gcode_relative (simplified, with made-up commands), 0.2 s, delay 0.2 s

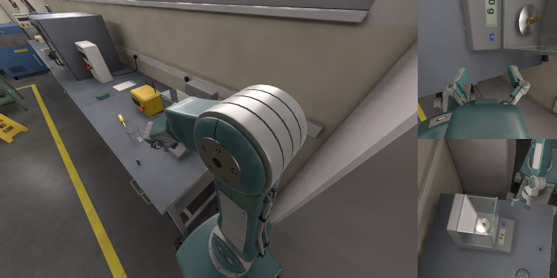R 459 -1 182, 43 -33 -84, 20 -88 44, 70. Camera 8 110 664, 57 -39 -72, -56 -83 0

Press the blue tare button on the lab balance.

M2
